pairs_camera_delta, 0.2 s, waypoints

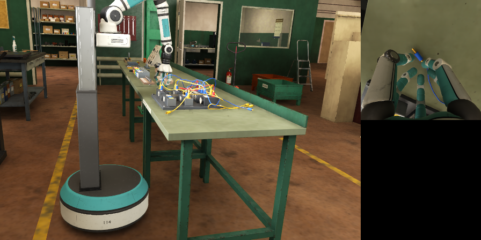R -123 -260 2221, -12 96 27, 99 15 -6, 40, tips 0 -36 147, 15 -5 147, 14 20 147, -14 19 147, -16 -5 147. Base. Camera 1259, 4 -96 -26

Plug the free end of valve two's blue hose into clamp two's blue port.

position x=-4 y=+24 z=+10 grip=+1 index index_x=+0 index_y=+0 index_z=+0 middle middle_x=+0 middle_y=+0 middle_z=+0 ring ring_x=+0 ring_y=+0 ring_z=+1 little little_x=+0 little_y=+0 little_z=+0 | base forward=+0 left=+0 turn_left=+0.0
